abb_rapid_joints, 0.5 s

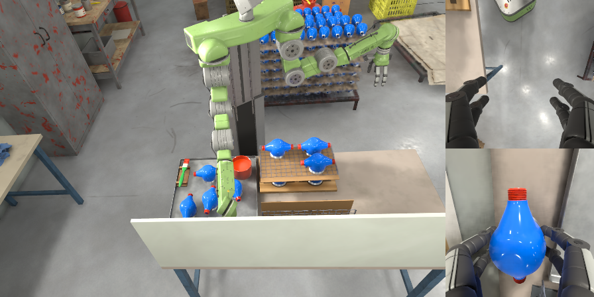R joints 27 17 44 16 158 78 -22, 573 -442 50, 17 -8 -98, -88 44 -18, 69, tips 20 -44 146, 18 42 146, -18 42 146, -18 -45 146. L joints 68 9 87 19 65 -153 -34, 263 644 343, 1 0 -100, -87 50 -1, 111, tips 18 64 147, 18 -64 146, -18 -64 147, -18 64 147. Torso joints 770. Base. Camera 1199 -637 1396, -65 23 -73, 46 88 -12
T_ROB_R: MoveAbsJ [26.6,17.1,43.8,15.8,158.3,77.9,-22.4], vmax, fine, tool0;
T_ROB_R: g_MoveTo 69.3;
T_ROB_R: Set_thumb [19.5,-43.6,146.2];
T_ROB_R: Set_index [18.4,41.8,146.3];
T_ROB_R: Set_middle [-18.4,42.3,146.0];
T_ROB_R: Set_ring [-18.4,-44.7,146.3];
T_ROB_L: MoveAbsJ [68.3,8.6,86.9,19.0,64.7,-152.7,-34.1], vmax, fine, tool0;
T_ROB_L: g_MoveTo 111.4;
T_ROB_L: Set_thumb [18.1,63.6,146.6];
T_ROB_L: Set_index [18.4,-63.8,146.4];
T_ROB_L: Set_middle [-18.4,-63.7,146.8];
T_ROB_L: Set_ring [-18.4,63.8,146.7];
Set_torso [769.7];
Set_base [0.0,0.0,0.0];

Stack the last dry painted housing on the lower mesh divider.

T_ROB_R: MoveAbsJ [26.0,3.7,63.8,25.9,149.9,98.8,-29.6], vmax, fine, tool0;
T_ROB_R: g_MoveTo 54.9;
T_ROB_R: Set_thumb [18.8,-9.0,137.6];
T_ROB_R: Set_index [18.4,-10.7,126.7];
T_ROB_R: Set_middle [-18.4,-10.0,126.9];
T_ROB_R: Set_ring [-18.4,10.5,126.3];
T_ROB_L: MoveAbsJ [68.4,8.0,86.0,20.2,64.1,-151.9,-34.8], vmax, fine, tool0;
T_ROB_L: g_MoveTo 111.7;
T_ROB_L: Set_thumb [18.0,63.8,146.5];
T_ROB_L: Set_index [18.4,-64.2,146.4];
T_ROB_L: Set_middle [-18.4,-64.0,146.7];
T_ROB_L: Set_ring [-18.4,64.1,146.6];
Set_torso [776.0];
Set_base [0.0,0.1,0.0];
